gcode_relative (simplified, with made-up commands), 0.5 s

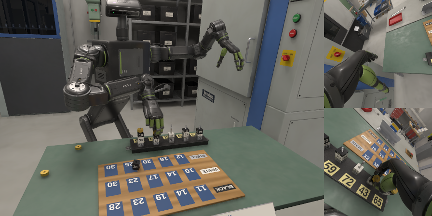R 432 -121 84, 1 1 -100, 92 -38 1, 20, tips 13 29 124, 24 63 125, 6 64 124, -10 42 56, -22 42 51. L 502 330 336, 0 0 -100, -100 0 0, 96, tips 15 12 123, 21 -106 124, 4 -106 125, -13 -107 122, -28 -104 102. Base. Camera 994 -674 480, -65 68 -34, 71 70 3

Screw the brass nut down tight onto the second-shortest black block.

T1 G91 G1 X0.2 Y-2.1 Z-1.1 A-0.3 B0.1 C41.9 S36.7
T1 M100 (thumb) -1.0 -9.0 0.2
T1 M100 (index) 0.0 7.7 -0.2
T1 M100 (middle) 0.0 7.0 1.0
T1 M100 (ring) 0.1 -1.0 5.8
T1 M100 (little) 0.7 -2.3 6.5
T2 G91 G1 X-0.4 Y-0.2 Z0.2
